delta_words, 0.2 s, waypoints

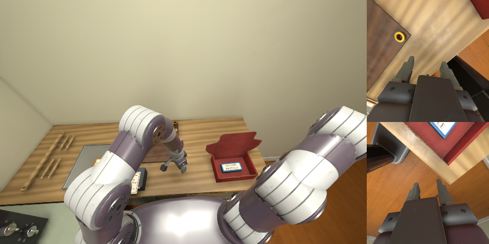R 404 697 227, 0 100 0, 57 0 82, 45. L -22 718 326, 7 100 4, 59 -1 -81, 68. Base. Camera 848, 0 74 67, 100 0 0

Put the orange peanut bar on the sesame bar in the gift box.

R left 1 cw 1 L left 111 away 7 tipnear 2 ccw 11 tipleft 2 B500501500
